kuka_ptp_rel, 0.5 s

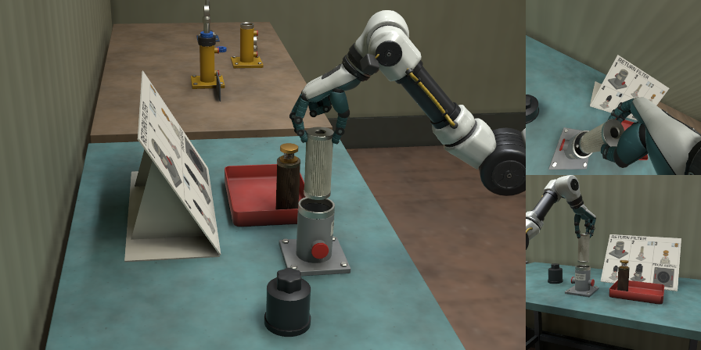R joints 45 10 93 4 -101 8, 593 -309 271, 0 0 -100, 98 -18 0, 42, tips 15 19 124, 24 75 125, 6 77 125, -10 43 56, -22 42 51. Torso joints 382. Base. Camera 665 947 783, 2 -90 -43, -100 -4 2

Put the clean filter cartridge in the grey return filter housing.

PTP_REL {A1 -5.26, A2 -0.33, A3 -0.83, A4 -0.31, A5 6.06, A6 0.51}
GRIP(26.6)
